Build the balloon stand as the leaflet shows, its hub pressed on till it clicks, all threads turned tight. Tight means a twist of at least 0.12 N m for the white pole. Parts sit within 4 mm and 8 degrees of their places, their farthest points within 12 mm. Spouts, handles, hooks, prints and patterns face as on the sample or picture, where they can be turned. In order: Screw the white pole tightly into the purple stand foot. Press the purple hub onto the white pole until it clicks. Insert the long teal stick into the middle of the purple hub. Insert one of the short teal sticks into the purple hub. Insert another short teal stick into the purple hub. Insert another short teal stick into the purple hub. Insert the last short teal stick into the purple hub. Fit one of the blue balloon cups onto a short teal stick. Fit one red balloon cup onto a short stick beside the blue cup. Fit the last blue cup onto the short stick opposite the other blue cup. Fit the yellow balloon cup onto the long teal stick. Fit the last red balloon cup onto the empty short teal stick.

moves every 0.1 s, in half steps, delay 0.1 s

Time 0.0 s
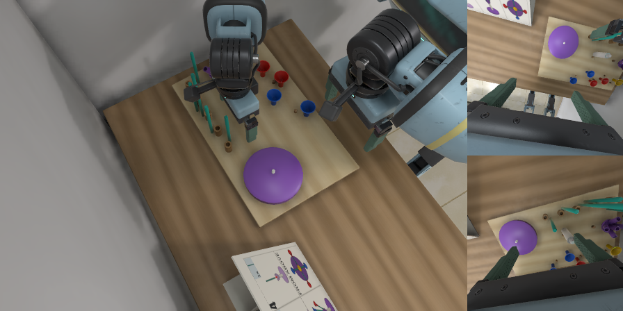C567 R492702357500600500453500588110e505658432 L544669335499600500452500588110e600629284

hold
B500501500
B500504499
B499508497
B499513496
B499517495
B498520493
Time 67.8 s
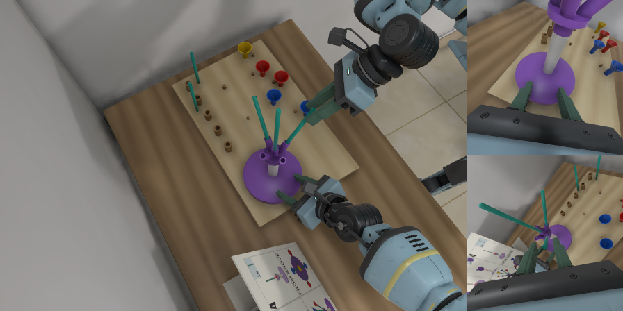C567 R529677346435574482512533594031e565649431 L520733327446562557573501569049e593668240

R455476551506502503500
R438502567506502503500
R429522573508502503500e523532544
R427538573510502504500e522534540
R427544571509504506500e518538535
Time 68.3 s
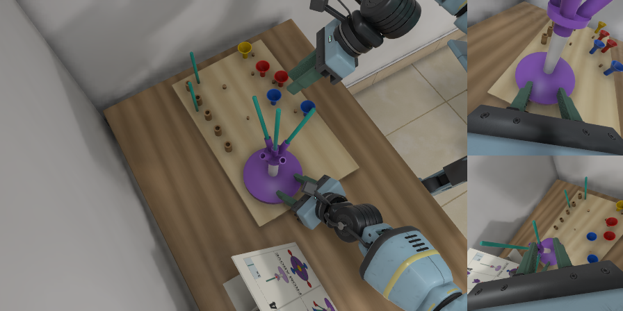C567 R516673362432573488513528595031e571654442 L520733327446562557573501569049e593668240

R430552568509504506500e517536531
R432556566509504506500
R435558564511504508500
R435562564513504508500
R435564560513504508500
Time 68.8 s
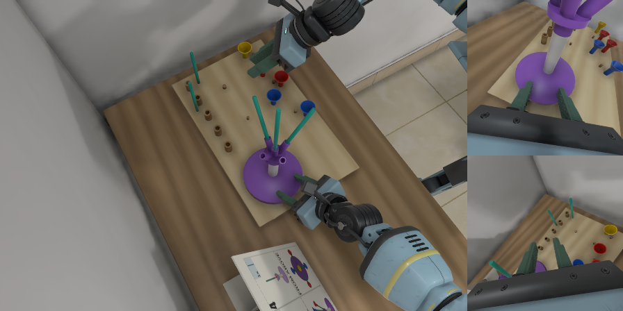C567 R498688381428569497515520597031e575664449 L520733327446562557573501569049e593668240

R435566560513504508500
R436566556513504508500
R436570556515506509500
R439570551515506509500e489514494
R444566544515504509500e486508490
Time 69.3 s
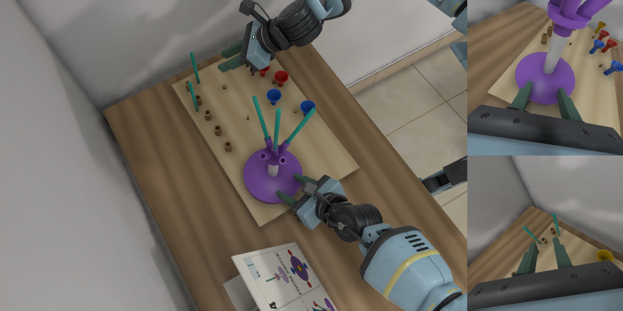C567 R482704396423563508517509598031e574669450 L520733327446562557573501569049e593668240

R454552533513504508500e488510488
R466536521507502505500
R480518509504500503500
hold
hold
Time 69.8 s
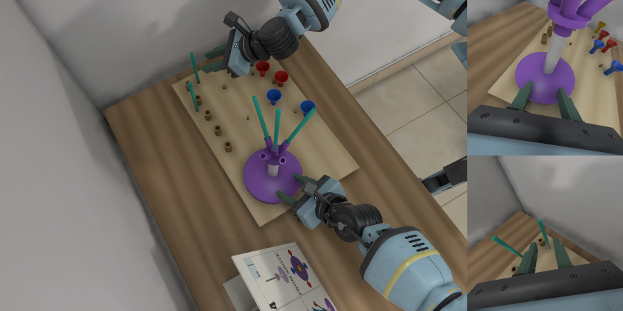C567 R472715404420558516520501598031e571672447 L520733327446562557573501569049e593668240

hold
hold
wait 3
R484514501500502500500
R471524505
R460532508
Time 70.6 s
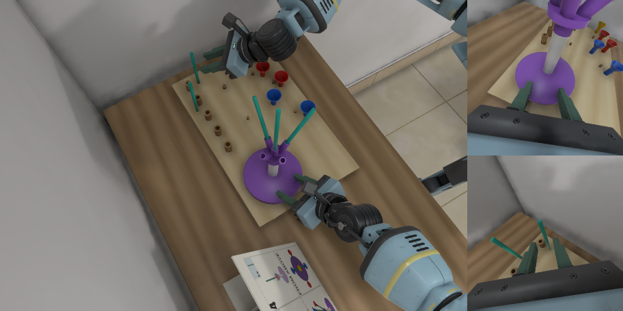C567 R470717404420557516520501598031e571672446 L520733327446562557573501569049e593668240

R458532509
R462528508
R470522507
R483514503
hold
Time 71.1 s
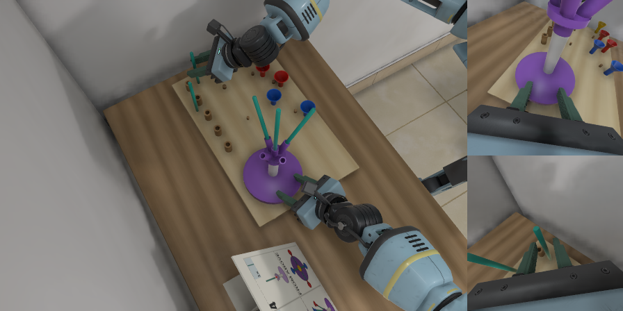C567 R461723406420557516521501598031e566674441 L520733327446562557573501569049e593668240

hold
R496504499500500500469
hold
hold
hold
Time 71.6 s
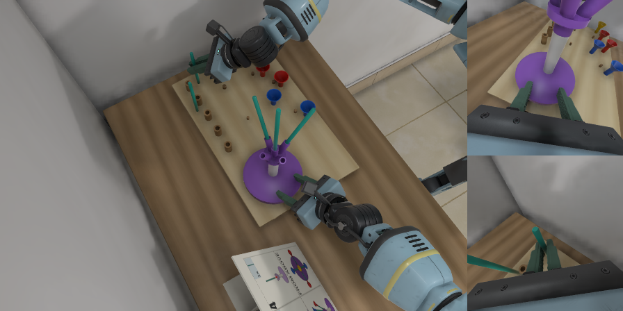C567 R461723406420557516520501598008e566674441 L520733327446562557573501569049e593668240

R498498500
R498480500
R498458498
R508440487500502498500
R521430473503504496500
